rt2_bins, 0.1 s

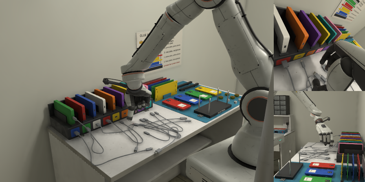R 625 108 53, 7 4 -100, 70 -71 2, 35, tips 21 27 162, 22 105 164, 9 62 105, -14 57 94, -30 56 85. Base. Camera -317 684 572, 79 -51 -34, -55 -84 -2

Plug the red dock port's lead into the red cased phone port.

0 132 129 127 128 127 109 190 128 128 128 128 128 128 128 128 128 128 128 128 128 128 128 128 128 128
